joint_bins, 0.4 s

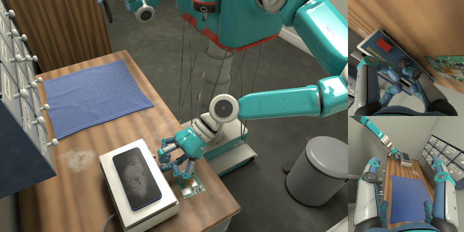R joints 28 20 3 135 78 -84 99, 382 -105 275, 29 92 -28, 85 -38 -36, 126, tips 0 -73 123, 72 0 123, 0 72 123, -72 0 123. L joints 11 78 -32 116 -159 40 -116, 492 445 43, 79 1 -61, -61 1 -79, 4, tips 0 -2 122, 19 0 91, 0 -19 91, -19 0 91. Torso joints 432. Camera 611 748 586, -30 -61 -73, -88 47 -2

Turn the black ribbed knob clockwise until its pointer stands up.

128 128 128 128 128 128 128 255 128 128 128 128 128 128 128 128 128 128 128 128 129 125 127 129 126 131 128 15 128 129 129 128 128 128 128 128 128 128 128 128 128
